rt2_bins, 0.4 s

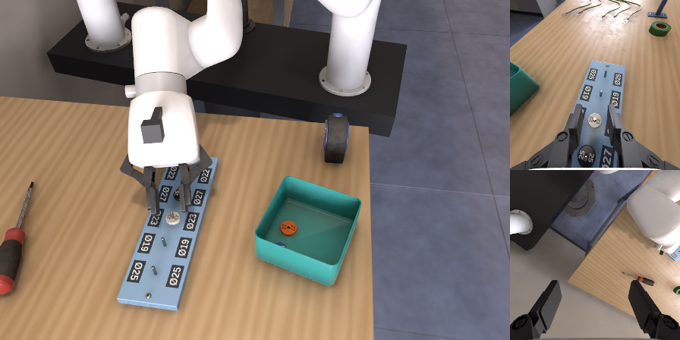R 382 -90 329, 0 3 -100, 70 72 2, 89. L 622 150 55, 75 32 -58, 39 -92 0, 35. Camera 954 403 565, -62 -22 -76, -31 95 -3

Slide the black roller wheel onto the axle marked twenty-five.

0 128 128 128 128 128 128 0 109 124 139 128 128 128 146
